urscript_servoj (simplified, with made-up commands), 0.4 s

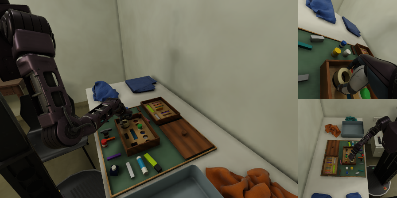R joints -15 31 -17 109 21 -47 3, 351 -176 50, 0 0 -100, 93 36 0, 28, tips 13 10 105, 13 64 105, 5 38 53, -9 36 47, -18 35 43. Torso joints 819. Base. Camera -45 -729 573, 64 59 -49, 66 -75 -3
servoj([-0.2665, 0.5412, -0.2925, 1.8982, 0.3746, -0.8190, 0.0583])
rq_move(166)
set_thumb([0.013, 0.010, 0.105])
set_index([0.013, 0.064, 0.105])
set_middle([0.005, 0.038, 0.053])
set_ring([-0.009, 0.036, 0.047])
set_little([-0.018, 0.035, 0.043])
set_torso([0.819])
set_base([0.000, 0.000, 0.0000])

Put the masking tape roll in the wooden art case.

servoj([-0.2651, 0.5402, -0.2948, 1.8847, 0.3774, -0.8058, 0.0543])
rq_move(215)
set_thumb([0.014, 0.025, 0.103])
set_index([0.014, 0.050, 0.103])
set_base([0.000, 0.000, 0.0002])
